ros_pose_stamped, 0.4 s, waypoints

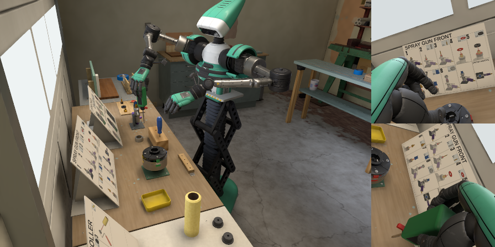R 508 -39 331, 2 -4 -100, 88 47 0, 36, tips 18 21 124, 22 72 126, 4 73 126, -14 71 121, -28 67 109. L 505 226 321, 26 -38 -89, -95 5 -30, 13, tips 15 -27 124, 15 -67 126, 7 -43 74, -10 -41 66, -22 -39 60. Base. Camera 1140 1169 832, -55 -71 -45, -80 60 3
right_pose: {position: {x: 0.5080, y: -0.0385, z: 0.3313}, orientation: {x: 0.513, y: 0.858, z: -0.012, w: 0.018}}
right_gripper: {position: 0.0359}
right_thumb: {thumb_x: 0.0180, thumb_y: 0.0212, thumb_z: 0.1245}
right_index: {index_x: 0.0215, index_y: 0.0717, index_z: 0.1258}
right_middle: {middle_x: 0.0042, middle_y: 0.0726, middle_z: 0.1261}
right_ring: {ring_x: -0.0136, ring_y: 0.0710, ring_z: 0.1211}
right_little: {little_x: -0.0280, little_y: 0.0673, little_z: 0.1093}
left_pose: {position: {x: 0.5050, y: 0.2256, z: 0.3206}, orientation: {x: 0.646, y: -0.725, z: 0.237, w: 0.030}}
left_gripper: {position: 0.0127}
left_thumb: {thumb_x: 0.0149, thumb_y: -0.0272, thumb_z: 0.1244}
left_index: {index_x: 0.0153, index_y: -0.0666, index_z: 0.1256}
left_middle: {middle_x: 0.0065, middle_y: -0.0433, middle_z: 0.0742}
left_ring: {ring_x: -0.0096, ring_y: -0.0407, ring_z: 0.0657}
left_little: {little_x: -0.0215, little_y: -0.0390, little_z: 0.0600}
base: {forward: 0.0000, left: 0.0000, turn_left: 0.000}

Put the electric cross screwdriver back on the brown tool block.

right_pose: {position: {x: 0.4157, y: -0.0484, z: 0.2803}, orientation: {x: 0.299, y: 0.953, z: -0.005, w: 0.043}}
right_gripper: {position: 0.0209}
right_thumb: {thumb_x: 0.0193, thumb_y: 0.0587, thumb_z: 0.1106}
right_index: {index_x: 0.0202, index_y: 0.0501, index_z: 0.1190}
right_middle: {middle_x: 0.0046, middle_y: 0.0603, middle_z: 0.1221}
right_ring: {ring_x: -0.0123, ring_y: 0.0672, ring_z: 0.1203}
right_little: {little_x: -0.0279, little_y: 0.0672, little_z: 0.1092}
left_pose: {position: {x: 0.5047, y: 0.2253, z: 0.3208}, orientation: {x: 0.646, y: -0.725, z: 0.237, w: 0.030}}
left_gripper: {position: 0.0129}
left_thumb: {thumb_x: 0.0147, thumb_y: -0.0275, thumb_z: 0.1241}
left_index: {index_x: 0.0147, index_y: -0.0670, index_z: 0.1253}
left_middle: {middle_x: 0.0057, middle_y: -0.0433, middle_z: 0.0739}
left_ring: {ring_x: -0.0096, ring_y: -0.0407, ring_z: 0.0654}
left_little: {little_x: -0.0212, little_y: -0.0391, little_z: 0.0602}
base: {forward: 0.0001, left: 0.0002, turn_left: 0.000}
